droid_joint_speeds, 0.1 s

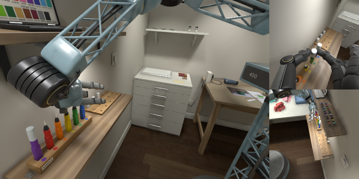R joints 11 71 42 78 83 -91 44, 876 -41 171, 17 -81 -56, -97 -25 7, 16, tips 0 -21 176, 30 116 164, 0 18 178, -30 116 164. Torso joints 694. Base. Camera 643 451 443, -3 -91 -41, -100 0 7

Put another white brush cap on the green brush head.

[-0.01, 0.05, -0.02, -0.01, -0.02, 0.02, 0.03, 0.99, 0.000, -0.013, 0.006, 0.000, 0.000, 0.000, 0.000, 0.016, 0.005, 0.000, 0.000, 0.000, 0.000, 0.000, 0.000, 0.00]
